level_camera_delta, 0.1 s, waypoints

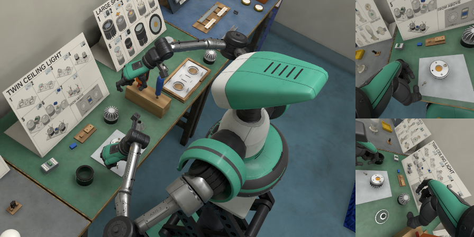R 35 1190 1089, 0 100 0, -97 0 -24, 39, tips 15 9 115, 15 84 116, 6 43 74, -10 40 66, -21 39 59. L 12 1315 843, 23 97 12, 97 -22 -4, 10, tips 18 -29 106, 18 -64 108, 6 -44 74, -10 -40 66, -22 -39 59. Base. Camera 1384, 14 77 63, 98 -18 0

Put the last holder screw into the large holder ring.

R501499500499499500499t500499500m500500500r500500500l499500499 L509507494474491505503t500502500i500502500m500500500r500500500l500500499 B500500500
